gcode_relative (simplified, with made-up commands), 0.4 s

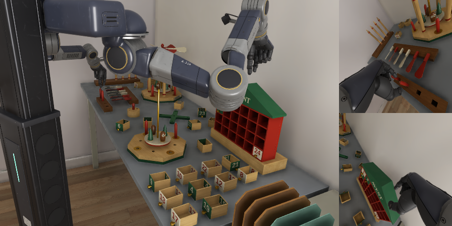R 483 -450 373, 0 0 -100, 100 0 0, 22, tips 15 21 124, 15 73 126, 7 43 74, -10 40 66, -21 39 59. L 562 453 132, 0 0 -100, -88 -47 0, 18, tips 15 -24 124, 15 -70 125, 6 -44 74, -10 -40 66, -21 -40 60. Base. Camera -473 -745 568, 77 52 -37, 57 -82 4

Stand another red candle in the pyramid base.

T1 G91 G1 X0.0 Y0.0 Z0.0 A0.0 B0.0 C0.0 S22.5
T2 G91 G1 X3.6 Y11.0 Z-12.5 A-0.3 B-0.1 C2.7 S18.2
